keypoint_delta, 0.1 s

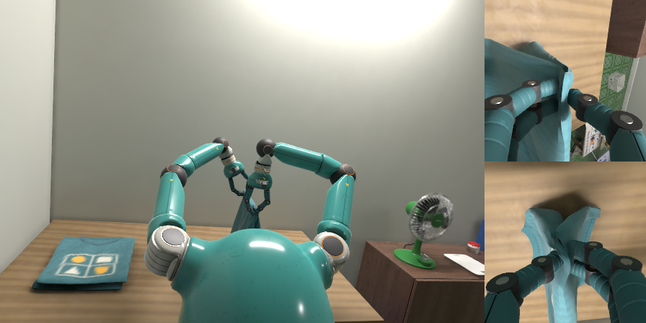R 100 377 1089, -3 100 -1, -99 -3 -15, 1, tips 0 -9 145, 12 9 147, -12 9 146. L 66 376 1319, 57 82 7, 81 -57 12, 4, tips 0 9 146, 12 -13 145, -12 -13 146. Base. Camera 669, 3 18 98, 99 -14 0

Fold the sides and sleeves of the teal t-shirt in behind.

R500479501495500499504500500t500523488i500482492m500484493 L496483499505495502513491503t500477487i500516494m500516493
